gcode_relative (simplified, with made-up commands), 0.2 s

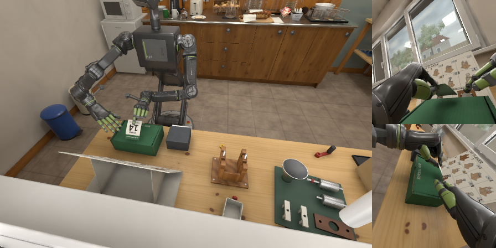R 616 -130 99, 2 8 -100, 43 90 8, 29, tips 56 104 74, 27 143 97, 4 153 102, -18 144 98, -40 123 85. L 631 36 154, 88 -1 -47, -45 -35 -83, 0, tips 14 -40 124, 17 -48 125, 7 -45 63, -10 -43 56, -22 -42 51. Base. Camera 1180 422 756, -69 -14 -71, -18 98 -2

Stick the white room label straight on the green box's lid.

T1 G91 G1 X-0.4 Y9.0 Z1.4 A0.0 B0.0 C-0.5 S29.2
T2 G91 G1 X-2.7 Y0.5 Z-15.0
